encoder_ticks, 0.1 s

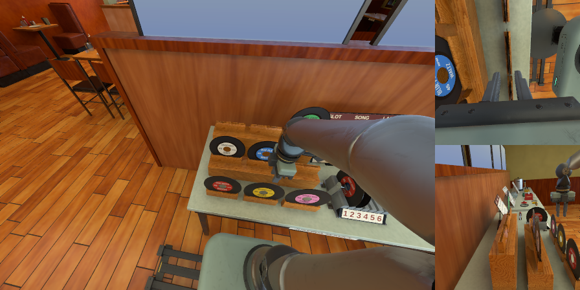R joints 4 -10 3 136 0 54 87, 323 -10 243, 0 -1 -100, -100 -1 0, 24. Torso joints 457. Base. Camera 11 162 727, 66 10 -74, 15 -99 0
2099,1932,2077,3600,2047,2660,3042,24,457,0,0,2048

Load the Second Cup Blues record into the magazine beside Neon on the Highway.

2093,1945,2088,3623,2057,2622,3064,24,457,0,0,2048
